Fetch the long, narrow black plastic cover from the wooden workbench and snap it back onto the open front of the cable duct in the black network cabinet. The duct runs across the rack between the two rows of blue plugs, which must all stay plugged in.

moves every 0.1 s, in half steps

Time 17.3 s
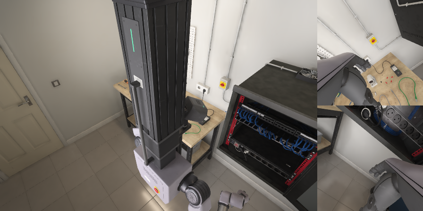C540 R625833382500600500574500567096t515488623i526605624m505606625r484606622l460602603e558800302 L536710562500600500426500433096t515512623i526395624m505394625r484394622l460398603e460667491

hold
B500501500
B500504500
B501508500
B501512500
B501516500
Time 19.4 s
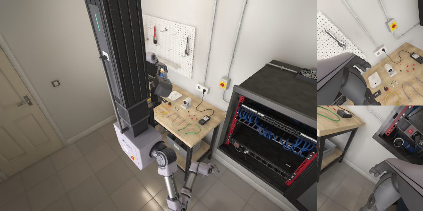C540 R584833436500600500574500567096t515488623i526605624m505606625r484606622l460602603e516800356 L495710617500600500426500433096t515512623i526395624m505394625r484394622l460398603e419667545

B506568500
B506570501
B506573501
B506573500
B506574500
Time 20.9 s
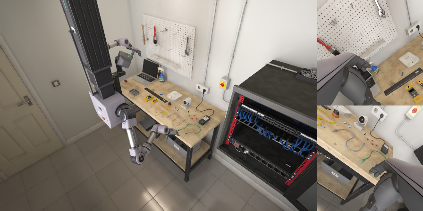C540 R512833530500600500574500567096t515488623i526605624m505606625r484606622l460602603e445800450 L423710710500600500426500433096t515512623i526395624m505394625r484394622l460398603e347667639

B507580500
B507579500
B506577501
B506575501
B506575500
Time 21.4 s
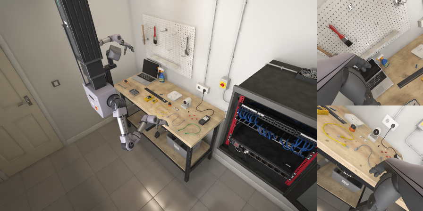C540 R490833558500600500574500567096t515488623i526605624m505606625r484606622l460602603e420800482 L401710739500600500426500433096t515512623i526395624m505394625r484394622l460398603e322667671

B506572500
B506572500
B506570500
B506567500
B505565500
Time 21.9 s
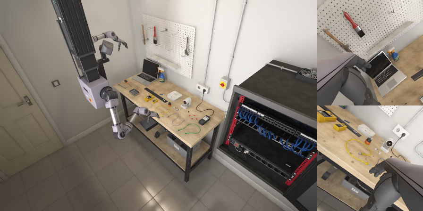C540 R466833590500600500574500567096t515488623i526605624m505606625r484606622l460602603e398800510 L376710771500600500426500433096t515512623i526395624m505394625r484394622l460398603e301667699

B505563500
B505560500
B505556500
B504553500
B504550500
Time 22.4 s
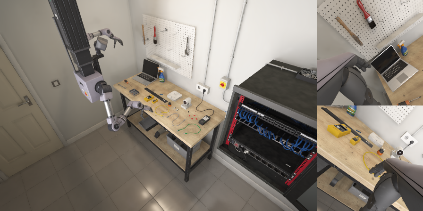C540 R447833614500600500574500567096t515488623i526605624m505606625r484606622l460602603e380800535 L358710795500600500426500433096t515512623i526395624m505394625r484394622l460398603e282667723

B504547500
B504543500
B503541500
B503536500
B503532500
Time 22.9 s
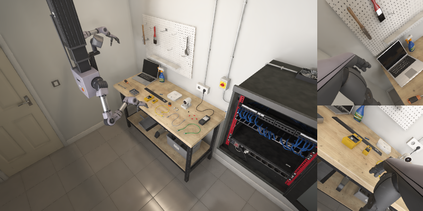C540 R434833631500600500574500567096t515488623i526605624m505606625r484606622l460602603e366800552 L345710811500600500426500433096t515512623i526395624m505394625r484394622l460398603e269667741

B503529500
B502525500
B501521500
B501517500
B501514500
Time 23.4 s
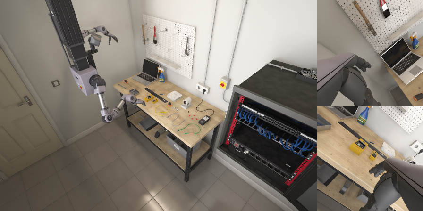C540 R426833641500600500574500567096t515488623i526605624m505606625r484606622l460602603e359800562 L337710822500600500426500433096t515512623i526395624m505394625r484394622l460398603e261667750

B501509500
B501505500
hold
hold
hold
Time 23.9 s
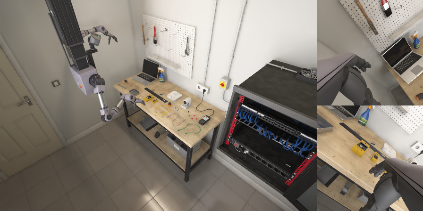C540 R425833644500600500574500567096t515488623i526605624m505606625r484606622l460602603e357800564 L335710824500600500426500433096t515512623i526395624m505394625r484394622l460398603e260667753

hold
Rm500495500r500499500
Rm500471496r502482501l501495503
Rm500447477r504452489l507468506
Ri500499500m500448460r505439461l512441488
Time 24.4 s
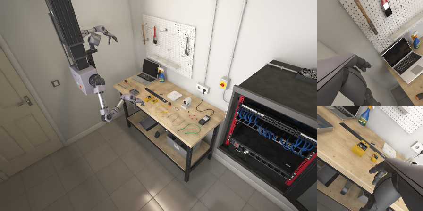C540 R425833644500600500574500567087t515488623i526605624m505574619r486582621l463591608e357800564 L335710824500600500426500433096t515512623i526395624m505394625r484394622l460398603e260667753

Rm500470456r503458450l511446461
Rr501484459l505472452
Ri500501500m500499489
Rm500499497r500500493l500500491
R501500503t500501500i499494501l500500497
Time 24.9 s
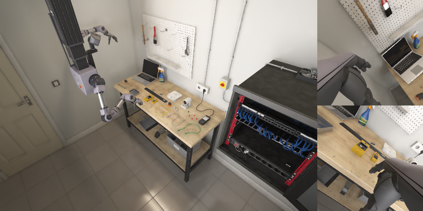C540 R425833644500600500574500567072t515488623i526605624m505544575r489540567l473537561e357800564 L335710824500600500426500433096t515512623i526395624m505394625r484394622l460398603e259667753

R509494521t500504501i499490501
R519488544t500508501i499489500
R532480572t500510501i499490499
R540474591t500511501i499490495
R544470601500498500500t500510497i500493494
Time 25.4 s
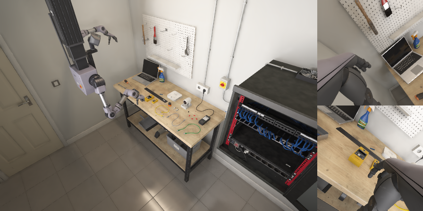C540 R431829659500600500574500567049t515501625i524586622m505543575r489540566l473537559e358811588 L335710824500600500426500433096t515512623i526395624m505394625r484394622l460398603e260667753

R546470604t500511491i500495493
R546470604t500508490i500496493
R544470603
R546468604t500503499i500497499
R544470601501498498500t500512499i499489497m500500497r500500497l500500498
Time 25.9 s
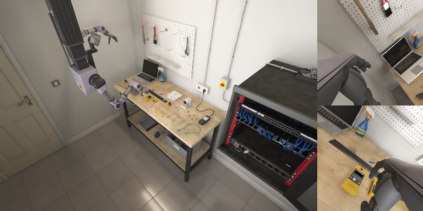C540 R443821686499600500573500568034t515512615i524579615m505543574r489540566l473537559e365811628 L335710824500600500426500433096t515512623i526395624m505394625r484394622l460398603e260667753

R544470601t500502500i500499500m500501500r500500499l500500501
R544472601t501506498i500495498m500500499r500500499l500500499
R546470604t500495498i501506501m500500501r500500501l500500501
R545470599500498500500r500500501
R539474588i501505500m500500501
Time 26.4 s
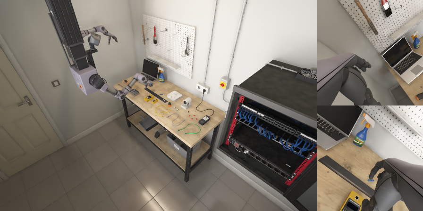C540 R454813712499600500572501569032t515514613i524579614m505543574r489540566l473537559e375799652 L335710824500600500426500433096t515512623i526395624m505394625r484394622l460398603e260667753

R535478576
R527484558
R521490540
R511496521501500498500
hold
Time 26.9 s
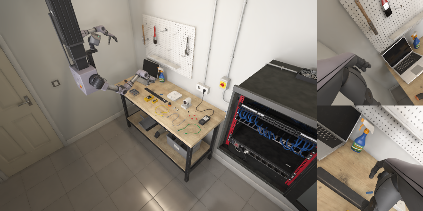C540 R459810723500600500572500570034t515513613i524580613m505543574r489540566l473537559e381788662 L335710824500600500426500433096t515512623i526395624m505394625r484394622l460398603e260667753

hold
R500500500
R500500500
hold
R500510500e500510500 L500508500e500508500
R500524500e500524500 L500524500e500524500
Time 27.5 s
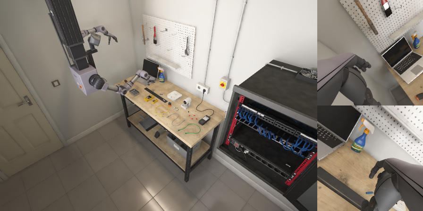C540 R459811723500600500572500570034t515513613i524580613m505543574r489540566l473537559e381789662 L335710824500600500426500433096t515512623i526395624m505394625r484394622l460398603e259667753

R500542500e498540499 L500542500e499540502
R499552497e499548497 L500554500e497546501
R500556500e499548497 L500556500e497546501
R500546500e498544499 L500546500e498544499
R500534500e501542503 L500534500e501542498
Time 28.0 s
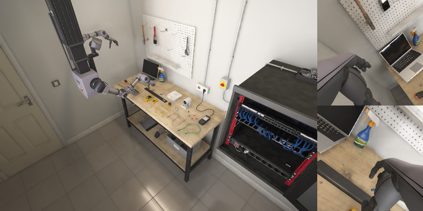C540 R459824723500600500572500570034t515513613i524580613m505543574r489540566l473537559e381800661 L335724824500600500426500433096t515512623i526395624m505394625r484394622l460398603e259678753

R500518500e501530503 L500518500e503530497
hold
hold
L500500500
hold
R500502500
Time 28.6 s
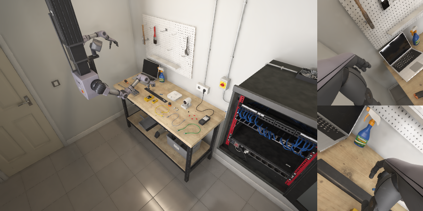C540 R459825723500600500572500570034t515513613i524580613m505543574r489540566l473537559e381803662 L335725824500600500426500433096t515512623i526395624m505394625r484394622l460398603e260682753

R505514504500504500500
R510532508500510500500
R516556515500516500500
R521570519500520500500
R521574517500520500500
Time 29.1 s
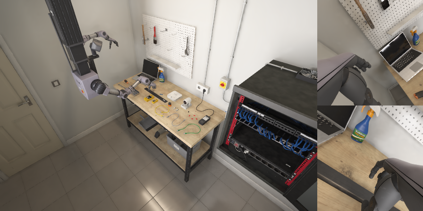C540 R462835726499600500578501562034t515513613i524580613m505543574r489540566l473537559e381803663 L335725824500600500426500433096t515512623i526395624m505394625r484394622l460398603e259682753

R518568514501516498500
R512562509501510498500
R505554504
R502544501
R501536498
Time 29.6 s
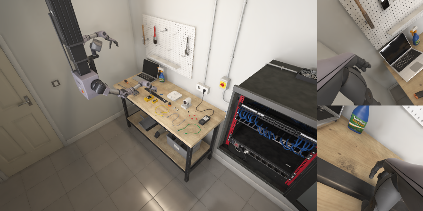C540 R465849728500600500583500556034t515513613i524580613m505543574r489540566l473537559e382801663 L335725824500600500426500433096t515512623i526395624m505394625r484394622l460398603e259682753

R500530500
R500522500
R500514500
hold
Ri500501501
hold
Rt500503499i500500499
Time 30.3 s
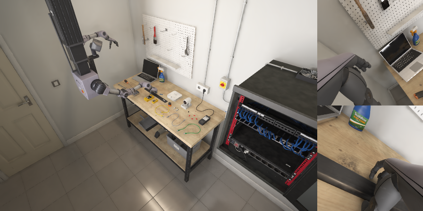C540 R465853728500600500583500556035t515512612i524579613m505543574r489540566l473537559e382801663 L335725824500600500426500433096t515512623i526395624m505394625r484394622l460398603e259682753

Rt501506497i500496497
Rt500506497
Ri500495498
Rt500504499i500496499
Rt500504499i500498499
